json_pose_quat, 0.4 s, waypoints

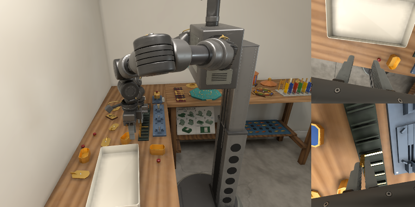R 458 -111 76, 0 0 -100, -100 0 0, 9. L 441 340 284, 1 0 -100, 0 -100 0, 40. Base. Camera 318 1044 762, 3 -90 -43, -100 -1 -4
{"right": {"position": [0.458, -0.111, 0.076], "rotation": [0.001, 0.708, -0.707, 0.001], "gripper": 0.009}, "left": {"position": [0.441, 0.340, 0.284], "rotation": [0.000, 1.000, -0.001, 0.003], "gripper": 0.040}, "base": [0.000, 0.000, 0.000]}

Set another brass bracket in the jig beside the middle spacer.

{"right": {"position": [0.435, -0.131, 0.100], "rotation": [0.000, 0.803, -0.596, 0.001], "gripper": 0.000}}
